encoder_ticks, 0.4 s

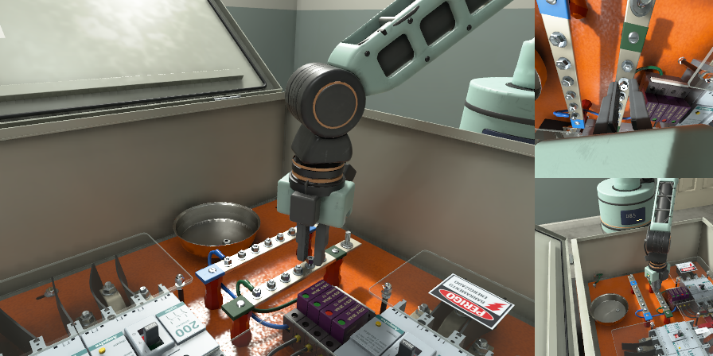R joints -13 76 -36 64 45 53 130, 717 -60 695, 0 0 -100, -37 93 0, 13. Torso joints 92. Camera 1042 218 1005, -61 -69 -39, -76 65 2
1903,2908,1640,2778,2561,2656,3526,13,92

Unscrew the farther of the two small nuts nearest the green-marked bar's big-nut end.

1948,2881,1739,2778,2440,2620,3039,7,92
